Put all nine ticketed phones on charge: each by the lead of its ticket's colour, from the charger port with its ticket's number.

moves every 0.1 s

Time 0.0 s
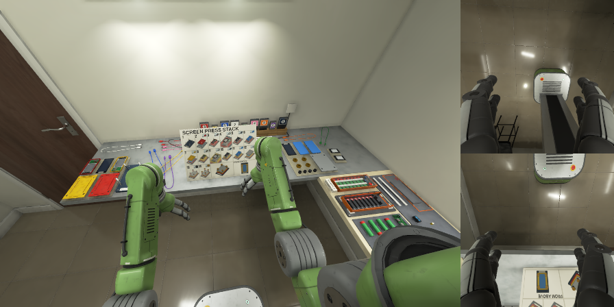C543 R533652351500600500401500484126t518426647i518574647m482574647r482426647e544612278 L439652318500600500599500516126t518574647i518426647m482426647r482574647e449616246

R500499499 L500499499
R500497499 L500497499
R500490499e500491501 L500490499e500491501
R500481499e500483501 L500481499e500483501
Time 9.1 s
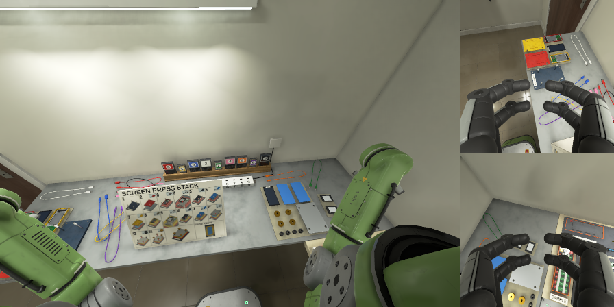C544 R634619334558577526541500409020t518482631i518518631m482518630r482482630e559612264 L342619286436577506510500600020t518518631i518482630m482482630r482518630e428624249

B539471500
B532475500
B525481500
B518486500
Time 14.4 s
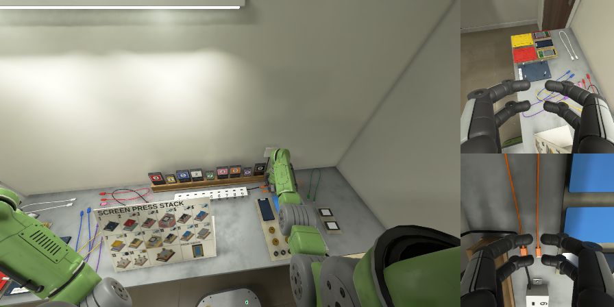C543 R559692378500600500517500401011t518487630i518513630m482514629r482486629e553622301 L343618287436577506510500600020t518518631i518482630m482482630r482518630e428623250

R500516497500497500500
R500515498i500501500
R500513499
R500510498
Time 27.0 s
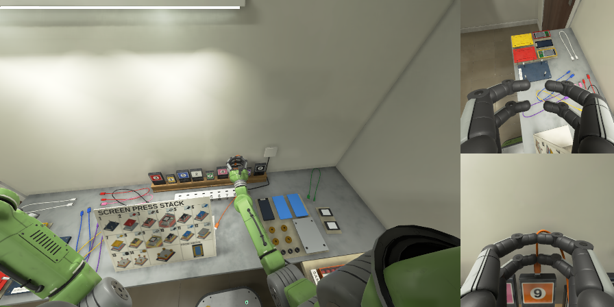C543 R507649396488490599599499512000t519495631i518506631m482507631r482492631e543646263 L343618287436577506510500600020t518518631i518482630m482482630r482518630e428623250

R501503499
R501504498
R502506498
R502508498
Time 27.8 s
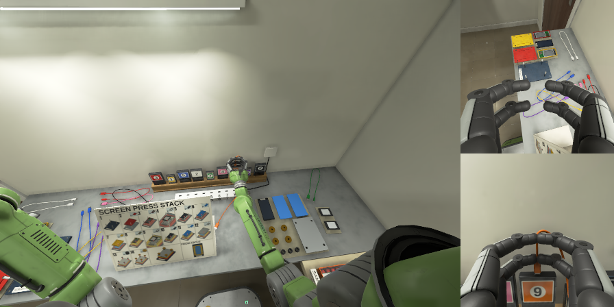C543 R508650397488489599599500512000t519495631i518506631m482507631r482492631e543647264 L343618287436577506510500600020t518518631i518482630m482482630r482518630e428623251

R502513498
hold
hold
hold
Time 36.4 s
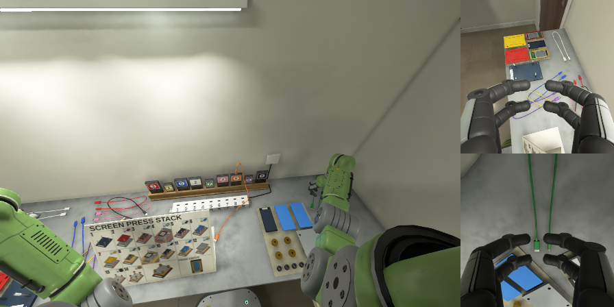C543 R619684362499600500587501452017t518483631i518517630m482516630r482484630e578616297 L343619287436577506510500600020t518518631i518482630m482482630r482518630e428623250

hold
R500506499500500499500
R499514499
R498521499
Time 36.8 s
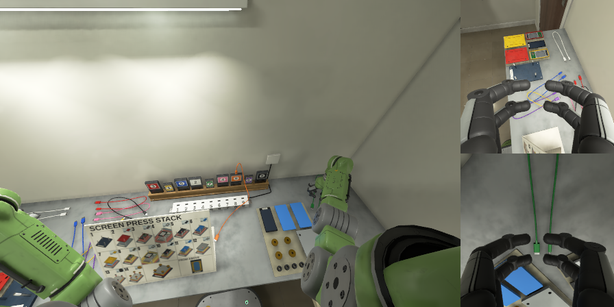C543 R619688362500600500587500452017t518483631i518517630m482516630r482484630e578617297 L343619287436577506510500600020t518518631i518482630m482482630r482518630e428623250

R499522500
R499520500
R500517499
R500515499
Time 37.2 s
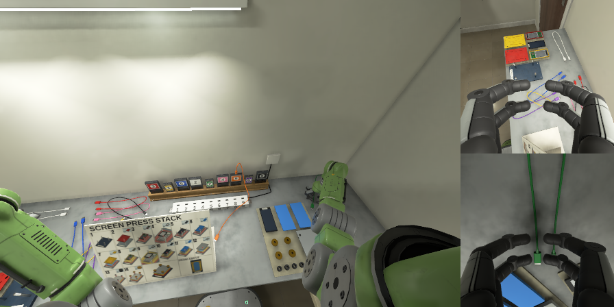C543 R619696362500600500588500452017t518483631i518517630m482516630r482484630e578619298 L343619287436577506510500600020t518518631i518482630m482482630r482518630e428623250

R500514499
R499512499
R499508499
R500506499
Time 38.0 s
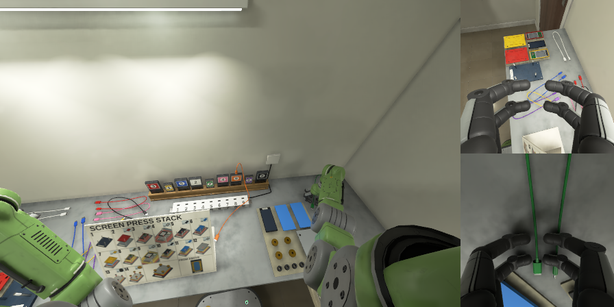C543 R619701362501600500588500452017t518483631i518517630m482515630r482484630e579620299 L343619287436577506510500600020t518518631i518482630m482482630r482518630e428623250

Rt500505500i500495500m500496501r500505500
R499502498500500500500
Rt500504500i500495500m500496501r500505500
Rt500503500i500495500m500496500r500505500
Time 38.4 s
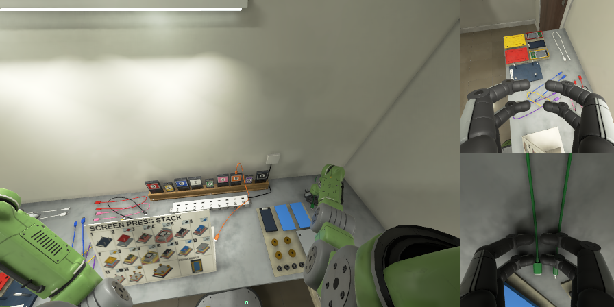C543 R619701362501600500588499452006t518489630i518511630m482511630r482489630e579620299 L343619287436577506510500600020t518518631i518482630m482482630r482518630e428623250

Rt500503500i500495500m500496500
Rt500503500i500495500m500495500r500505500
Rt500504500i500495500r500505500
Rt500504500i500495500m500501500r500499500
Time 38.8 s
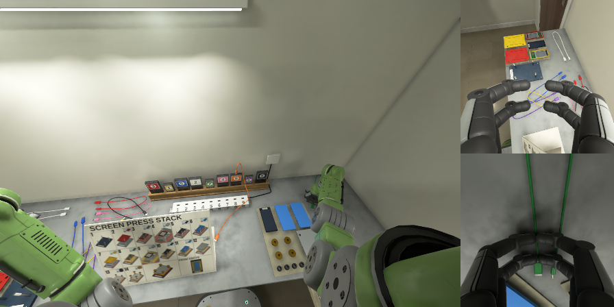C543 R619701363501600500588499452000t518492631i518506631m482509631r482492631e579620299 L343619287436577506510500600020t518518631i518482630m482482630r482518630e428623250

Rt500504500i500495500r500499500
Rt500503500i500497500
Rt500504497i500494496m500494497r500507497
Ri500493495m500493497r500508496
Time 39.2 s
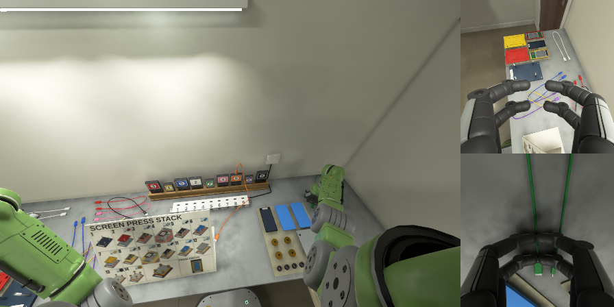C543 R619701363501600500588499452000t518493631i518506632m482508630r482493630e579620299 L343619287436577506510500600020t518518631i518482630m482482630r482518630e428623250

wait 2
Rt500505497i500492495m500493497r500507497
Ri500491494m500492496r500508496
Rt500506496i500490494m500491496
Rr500509495
R500500498t500507495i500489493m500490495r500510494
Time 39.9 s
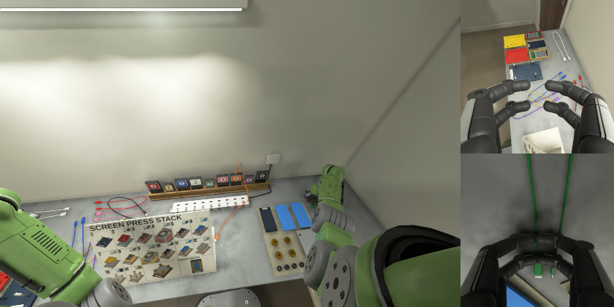C543 R619701363501600500588499452000t518493631i518506631m482508630r482493630e579620299 L343619287436577506510500600020t518518631i518482630m482482630r482518630e428623250

R500497498i500488492m500489494r500511494
R500491498t500508495i500487492r500512493
R500484499t500509494i500487491m500488492r500513492
R500478499501500499500i500486491m500487492
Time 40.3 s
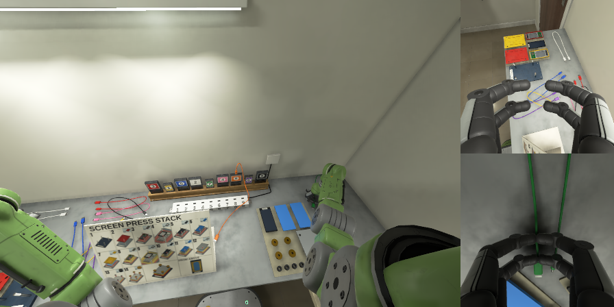C543 R619698362501600500588499452000t518493631i518506631m482508630r482493631e578620297 L342618287436577506510500600020t518518631i518482630m482482630r482518630e428623250

R499474499502501498500t500510493i500485490m500486491r500514491
R499465499505502495500i500484489m500485491r500515490
R500452500508503492500i500483488m500484490
R500442500511503489500t500511492r500516489
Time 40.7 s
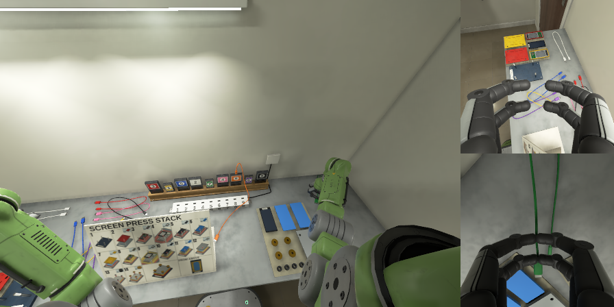C543 R619684362508599507586497449000t518493631i518506631m482508630r482493631e574621292 L342618287436576506510500600020t518518631i518482630m482482630r482518630e428623250

R499436499513504488500t500512492i500482487m500483489r500517488
R498433498514504487500t500512491i500481486m500482488r500518487
R499432498514503487500t500513491r500519487
R499433498513503486500t500513490i500480485m500481487r500519486
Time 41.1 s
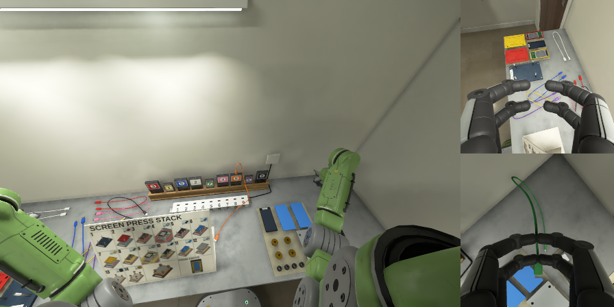C543 R619661363523594523583493445000t518493631i518506631m482508630r482493631e567622283 L343619287436577506510500600020t518518631i518482630m482482630r482518630e428623250

R499434499513503486500t500514490i500479484m500480486r500520486
R498434499514503487500i500478484r500521485
R498434498514503487500t500515489i500478483m500479485r500521484
R496434497514503487500i500477482m500478484r500522483
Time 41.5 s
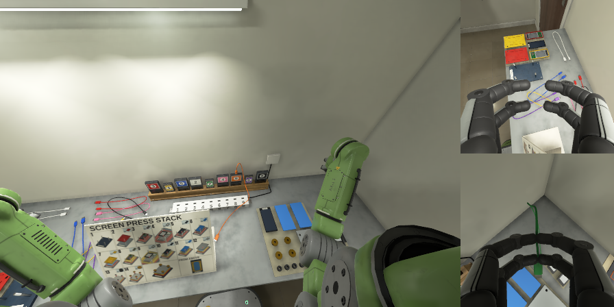C543 R619633363542582540579489440000t518493631i518506631m482508630r482493631e562620278 L343619287436577506510500600020t518518631i518482630m482482630r482518630e428623250

R494434497514502487500t500516488i500476481m500477483r500523483
R490436496514502487500t500516487i500475480r500524482
R486437495514501487500m500476482r500524481
R481438495514501488500t500517487i500474479m500475481
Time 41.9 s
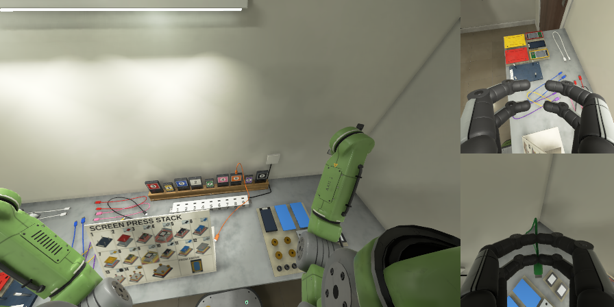C543 R615603362558561554574487434000t518493631i518506631m482508631r482493631e559618277 L343619287436577506510500600020t518518631i518482630m482482630r482518630e428623250

R475441494514500488500t500518486i500474478m500474480r500525479
R466447491514499489500i500473477r500526479
R457454489514498490500t500518485i500472476m500473479r500527478
R449465486513498492500t500519484m500473478r500527477
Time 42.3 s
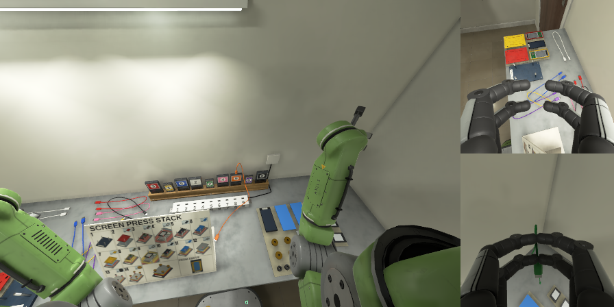C543 R602580359565539565573489433000t518493631i518506632m482508631r482493631e553618275 L343619287436577506510500600020t518518631i518482630m482482630r482518630e428623250

R444477484511497493500i500471475m500472477r500528476
R457489487507497495500t500520483i500471474m500472476
R480497493503498498500i500470473m500471475r500529474
Ri500470472
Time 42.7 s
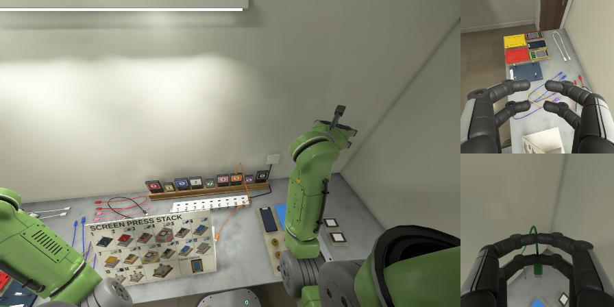C543 R585573355565527571575491434000t518493631i518506632m482508631r482493631e547621269 L343619287436577506510500600020t518518631i518482630m482482630r482518630e429623250

Rt500521482i500469471m500470474r500530473
Rm500470473r500531472
Rt500522481i500468470
R498500498501500500500i500468469m500469472r500531471
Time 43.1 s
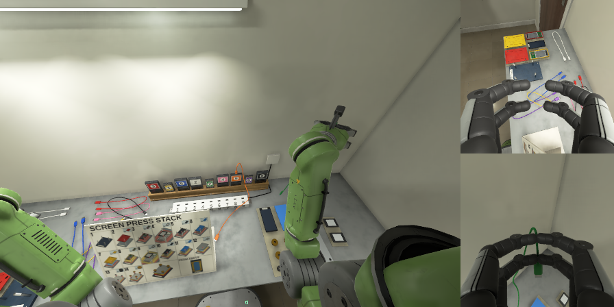C543 R585574355565527571575491435000t518494631i518506632m482508631r482493631e547621269 L343619287436577506510500600020t518518631i518482630m482482630r482518630e428623250

R478504492503498499500t500522480i500467468m500468471r500532470
R455511485505495497500t500523479i500467467m500468470r500532469
R444521481506494497500m500467469r500533468
R445530480506494498500i500466465m500467468
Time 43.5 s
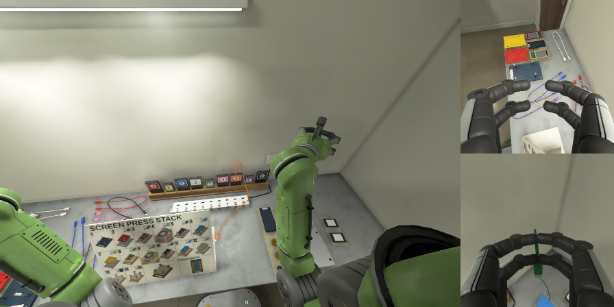C543 R570578350562521576578493438000t518494631i518506632m482508631r482493631e545627259 L343619287436577506510500600020t518518631i518482630m482482630r482518630e428623250

R453541483505495499500t500524478r500534467
R460550486505495500500t500524477i500465464m500466467r500534466
R467556489506495501500i500465463m500466466r500534465
R471559491507494501500t501525477
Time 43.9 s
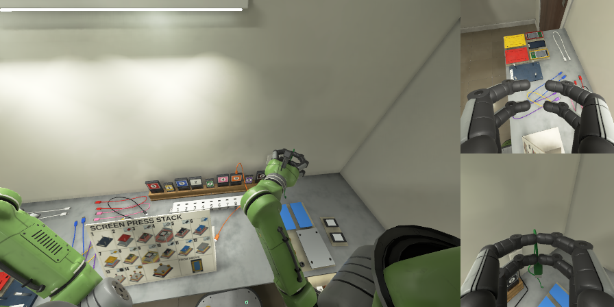C543 R553597345556514582583497444000t518494631i518506631m482508631r482493631e553635244 L343619287436577506510500600020t518518631i518482630m482482630r482518630e429623250

R472561493507492501500
R470560493508489500500
R466556494509484499500
R461552494510480499500t499524477
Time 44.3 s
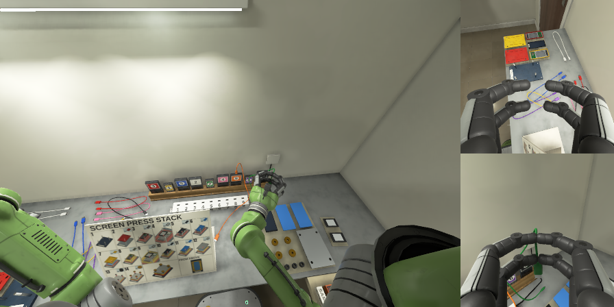C543 R539621342543504590590503457000t519495631i518505631m482508631r482493631e565638233 L343619287436577506510500600020t518518631i518482630m482482630r482518630e428623250

R456547496510477499500
R451543498510475498500
R449540504508475498500
R450540509506477498500i500465463m500465466r500535465
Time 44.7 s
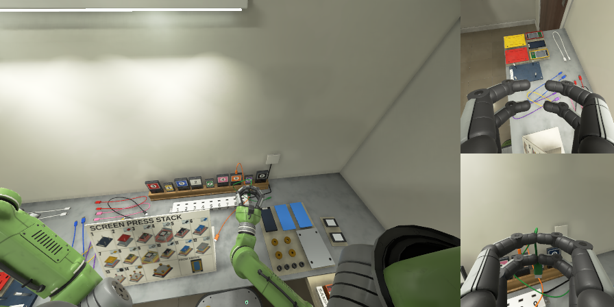C543 R519638342511490599599504489000t519495631i518505632m482508631r482493631e571640232 L343619287436577506510500600020t518518631i518482630m482482630r482518630e428623250

R455542517503481498500
R460545523501485499500
R468547528498490500500m500465465r500535464
R475548530497494500500t499524476
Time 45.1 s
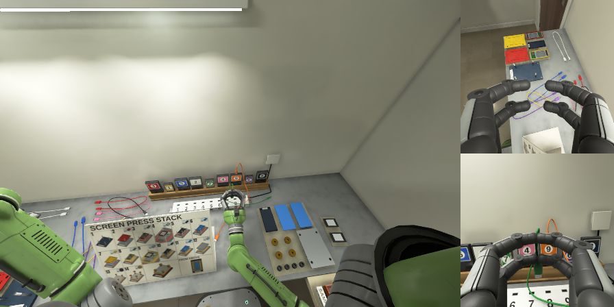C543 R501657350490488599599503510000t519495631i518505632m482508631r482493631e562646237 L343619287436577506510500600020t518518631i518482630m482482630r482518630e429623250

R483542528496497500500
R491535524
R497526515t500524477
R500519508
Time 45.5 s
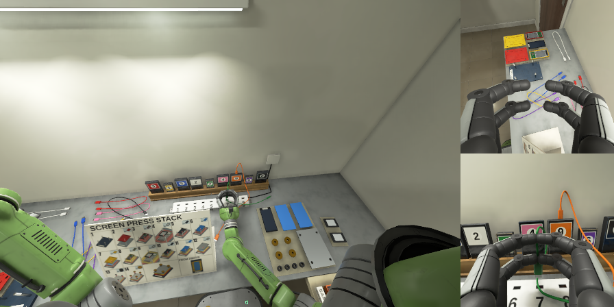C543 R496673360488491599599503513000t519495631i518505631m482508631r482493631e552649246 L343619287436577506510500600020t518518631i518482630m482482630r482518630e429623250

R501509502499500500500
R501502500
hold
hold
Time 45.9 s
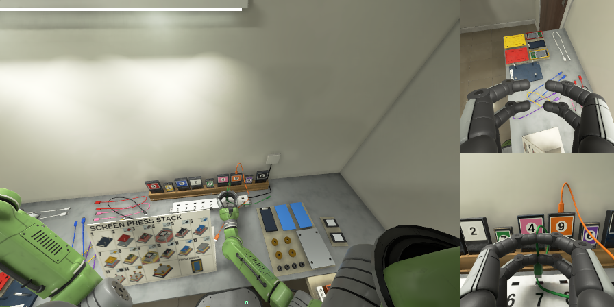C543 R496675361488492599599503513000t519495631i518505632m482508631r482493631e551649247 L343619287436577506510500600020t518518631i518482630m482482630r482518630e429623250

hold
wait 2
R502499500
hold
hold
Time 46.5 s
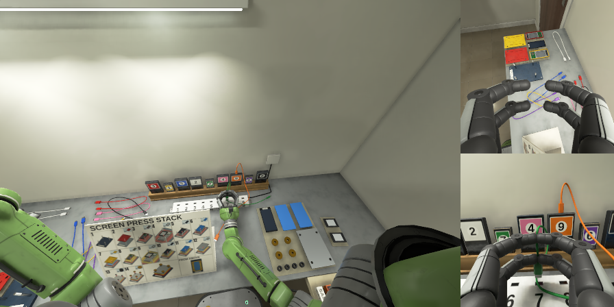C543 R496675361488492599599503513000t519495631i518505632m482508631r482493631e551649247 L343619287436577506510500600020t518518631i518482630m482482630r482518630e429623250

hold
R501501499500500499500
R500503498500501498500
R500504498500501498500
R500504498500501498500
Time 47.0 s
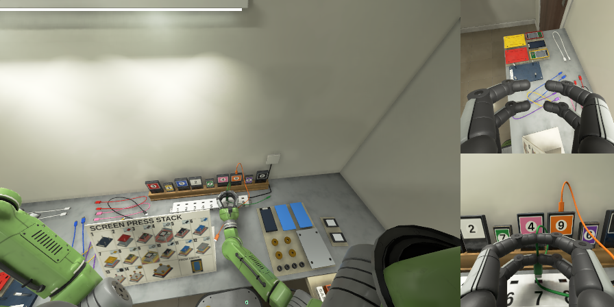C543 R496676361488492599599501512000t519495631i518505632m482508631r482493631e551649247 L343619287436577506510500600020t518518631i518482630m482482630r482518630e429623250

R501504498
R501504499
R501504499
R501505499
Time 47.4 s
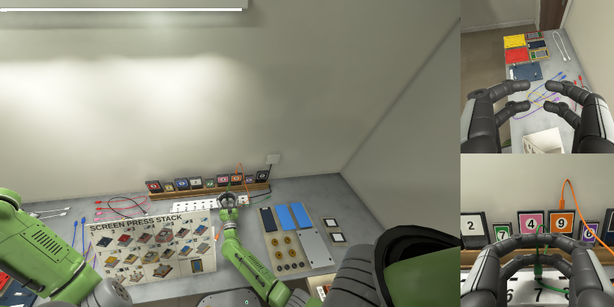C543 R496678361489492599599500511000t519495631i518505632m482508631r482493631e550649248 L343619287436577506510500600020t518518631i518482630m482482630r482518630e429623250

R502507497
R502508496
R503510496
R503513497
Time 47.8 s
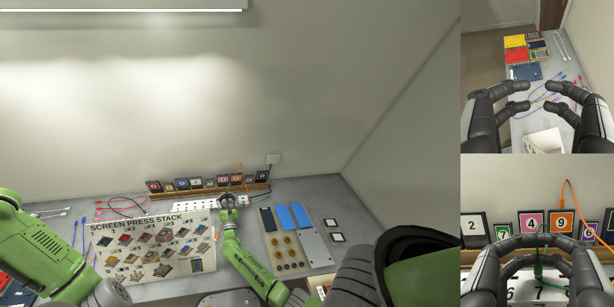C543 R496678361489491599599500511000t519495631i518505632m482508631r482493631e550649249 L343619287436577506510500600020t518518631i518482630m482482630r482518630e429623251

R504516498
R504518498
hold
R505518497
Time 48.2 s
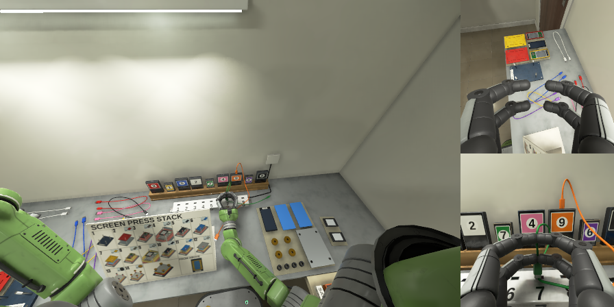C543 R495679362489490599599501511000t519495631i518505632m482508631r482493632e549649251 L343619288436577507510500600020t518518631i518482630m482482630r482518630e429623252

hold
hold
R505511497m500465464
R505505497
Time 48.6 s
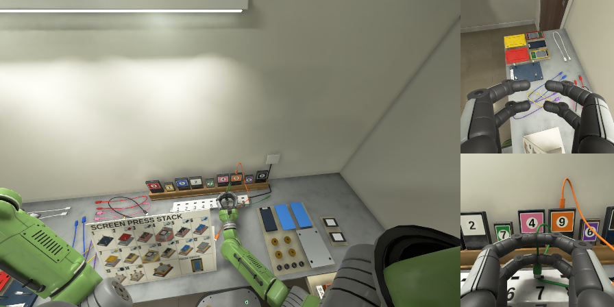C543 R496679361489490599599501511000t519495631i518505632m482508632r482493632e550649250 L343619288436577506510500600020t518518631i518482630m482482630r482518630e429623251

R503500497
R502496498
R501494499
R501493500
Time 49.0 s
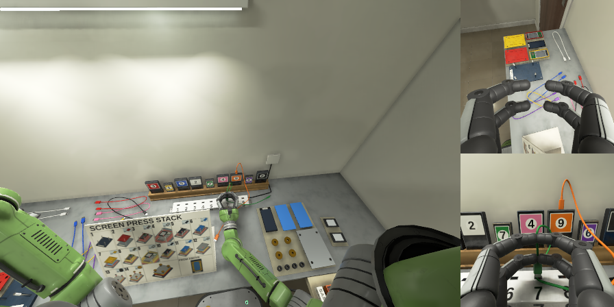C543 R496677360489492599599500511000t519495631i518505632m482508632r482493632e551649247 L343619287436577506510500600020t518518631i518482630m482482630r482518630e428623250

R501493500
R501494500
hold
hold
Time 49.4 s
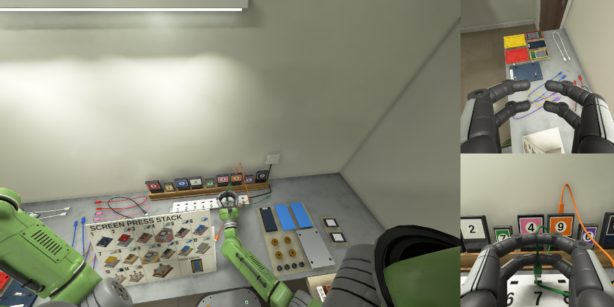C543 R496675360489492599599500511000t519495631i518505632m482508632r482493632e551649247 L343619287436577506510500600020t518518631i518482630m482482630r482518630e429623250

hold
R501501500
R501503500501499499500
R501505500
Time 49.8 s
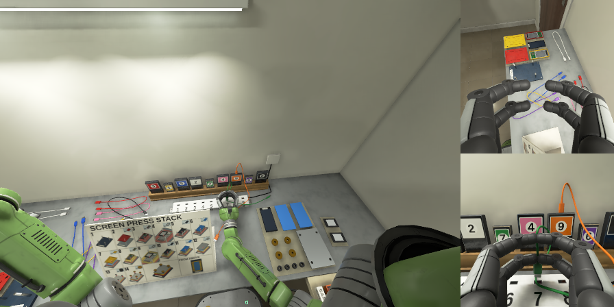C543 R496676361488492599599499512000t519495631i518505632m482508632r482493632e551649247 L343619287436577506510500600020t518518631i518482630m482482630r482518630e429623250

R501505500500498499500
R501505500
R501505499
R501504499
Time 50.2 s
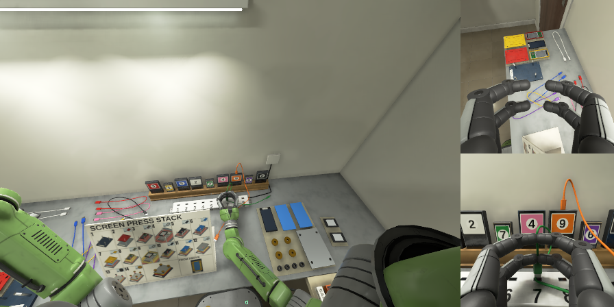C543 R496678361486492599599498513000t519495631i518505632m482508632r482493632e551649247 L343619287436577506510500600020t518518631i518482630m482482630r482518630e429623250

R501505498
R502506498
hold
hold
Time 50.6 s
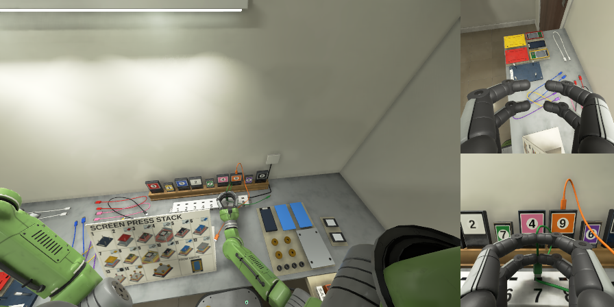C543 R496678361486491599599499513000t519495631i518505632m482508632r482493632e550649248 L343619287436577506510500600020t518518631i518482630m482482630r482518630e429623251

hold
R502503499
R502500499
R502498499
R501496499
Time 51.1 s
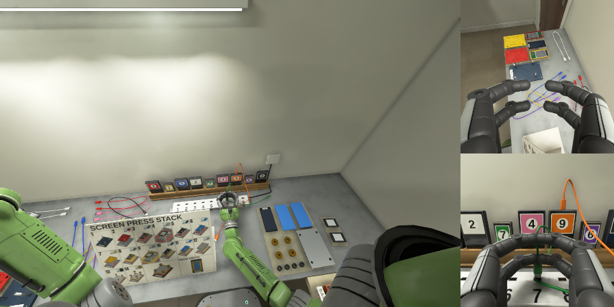C543 R496677361486492599599498513000t519495631i518505632m482508632r482493632e551649247 L343619287436577506510500600020t518518631i518482630m482482630r482518630e429623250

R501495498
R501495498
R501495498
R501495498
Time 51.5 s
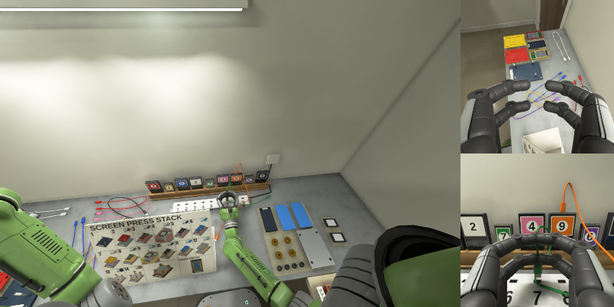C543 R496676360486492599599498513000t519495631i518505632m482508632r482493632e552649246 L343619287436577506510500600020t518518631i518482630m482482630r482518630e429623250

hold
hold
hold
R501501499500501500500
R501503499500502500500
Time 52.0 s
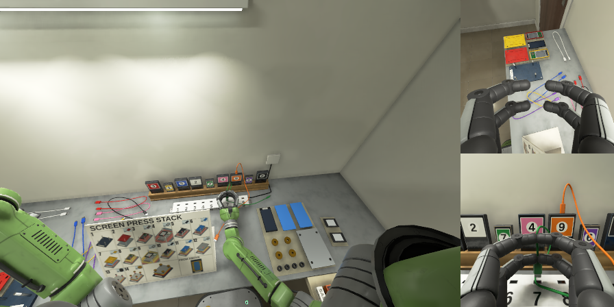C543 R496676360487492599599498513000t519495631i518505632m482508632r482493632e552649246 L343619287436577506510500600020t518518631i518482630m482482630r482518630e429623250

R501504498
R501504498500502501500
R501504498
R501504499
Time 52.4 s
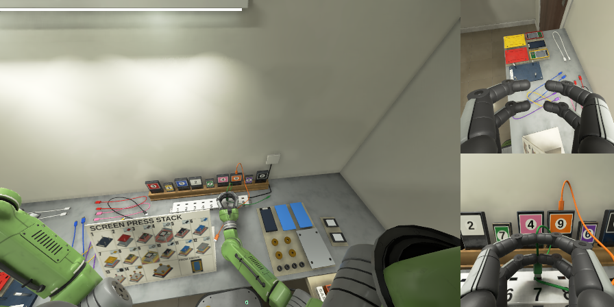C543 R496677360490492599599499510000t519495631i518505632m482508632r482493632e551649248 L343619287436577506510500600020t518518631i518482630m482482630r482518630e429623250

R501504499
R501505499
R501505499
hold
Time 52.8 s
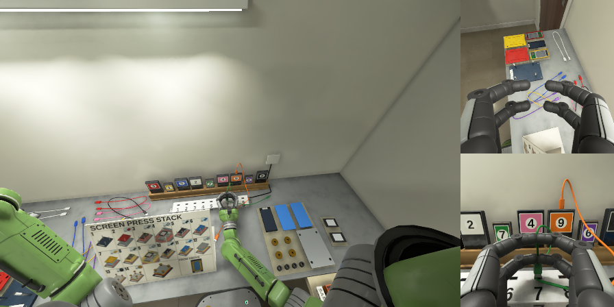C543 R496678361490492599599499510000t519495631i518505632m482508632r482493632e550649249 L343619287436577506510500600020t518518631i518482630m482482630r482518630e429623251

R502505499
hold
hold
R502505498
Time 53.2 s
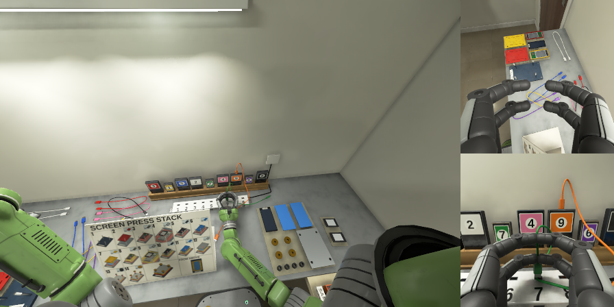C543 R496678361490492599599499510000t519495631i518505632m482508632r482493632e550649249 L343619287436577506510500600020t518518631i518482630m482482630r482518630e429623251

hold
R502503498
R502501498
R502499499
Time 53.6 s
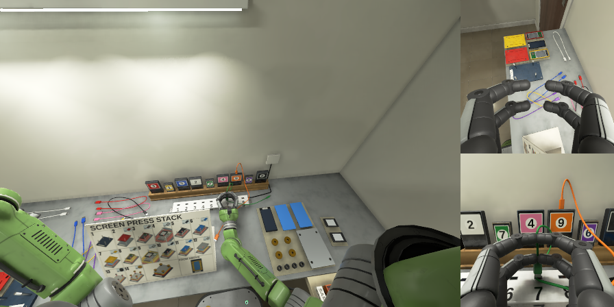C543 R496678361490492599599499510000t519495631i518505632m482508632r482493632e550649248 L343619287436577506510500600020t518518631i518482630m482482630r482518630e429623251

R502496499
R501495499
R501494499
R501495500
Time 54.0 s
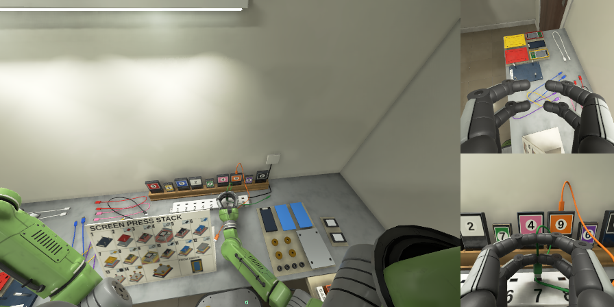C543 R496676360489492599599499511000t519495631i518505632m482508632r482493632e551649247 L343619287436577506510500600020t518518631i518482630m482482630r482518630e429623250

R501496500
R501497500
hold
hold
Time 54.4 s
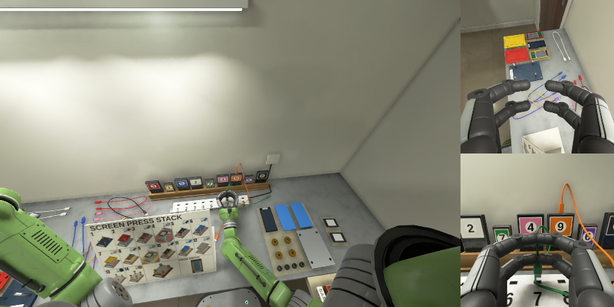C543 R496675361490492599599499510000t519495631i518505632m482508632r482493632e551649247 L343619287436577506510500600020t518518631i518482630m482482630r482518630e429623250

R504492497
R507484495
R512475492
R517470491501500500500
